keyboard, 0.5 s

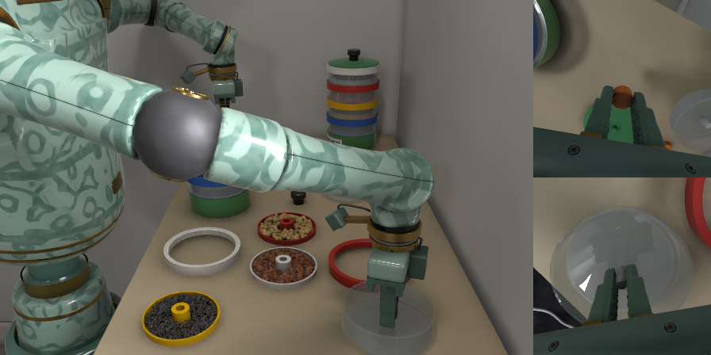R 158 478 590, 1 100 -1, 38 0 93, 11. L -113 381 1192, 0 100 0, -13 0 99, 22. Base. Camera 1324, -1 40 92, 100 4 0

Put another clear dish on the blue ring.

R> a7 r23 w8 q1 x3 L> x22
